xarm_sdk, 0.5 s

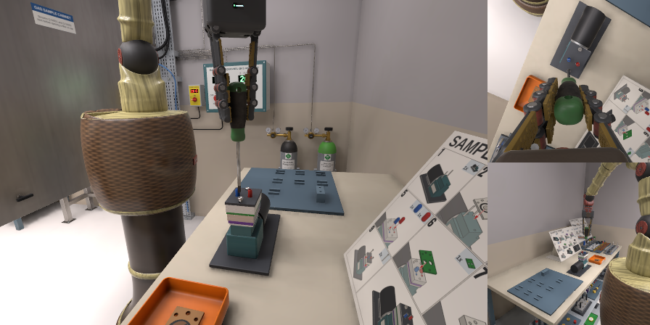R 401 -477 308, -1 0 -100, 95 30 0, 30. Camera 426 -908 336, -4 96 -28, 100 3 -3
arm.set_servo_cartesian([400.7, -477.0, 308.5, -179.7, -0.4, 107.4])
arm.set_gripper_position(194)

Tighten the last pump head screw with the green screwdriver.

arm.set_servo_cartesian([402.2, -483.3, 304.2, -179.6, -0.5, 108.0])
arm.set_gripper_position(0)
